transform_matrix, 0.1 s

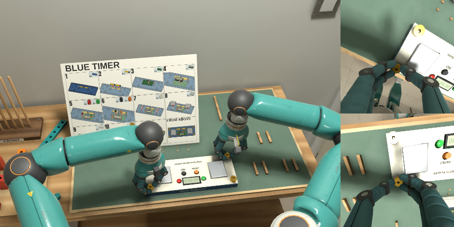R 454 -251 51, 0 2 -100, 23 97 2, 8, tips 0 -13 146, 12 12 147, -12 11 147. L 418 16 51, -1 2 -100, 24 -97 -2, 8, tips 0 14 145, 12 -10 146, -12 -11 147. Base. Camera -124 135 985, 63 -21 -74, -31 -95 1
right matrix: -0.972 0.234 0.000 0.454 0.234 0.972 0.021 -0.251 0.005 0.020 -1.000 0.051; gripper: 0.008; thumb: 0.000 -0.013 0.146; index: 0.012 0.012 0.147; middle: -0.012 0.011 0.147
left matrix: 0.970 0.245 -0.007 0.418 0.245 -0.969 0.021 0.016 -0.002 -0.022 -1.000 0.051; gripper: 0.008; thumb: 0.000 0.014 0.145; index: 0.012 -0.010 0.146; middle: -0.012 -0.011 0.147
base: 0.000 0.000 0.000

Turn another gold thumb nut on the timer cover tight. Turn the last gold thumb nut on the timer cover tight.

right matrix: -0.743 0.669 0.017 0.453 0.670 0.742 0.023 -0.250 0.002 0.028 -1.000 0.051; gripper: 0.000; thumb: 0.000 0.002 0.139; index: 0.012 0.003 0.143; middle: -0.012 0.001 0.142
left matrix: 0.969 -0.247 0.004 0.416 -0.247 -0.969 0.022 0.015 -0.002 -0.022 -1.000 0.051; gripper: 0.000; thumb: 0.000 0.000 0.139; index: 0.012 0.000 0.142; middle: -0.012 -0.001 0.143
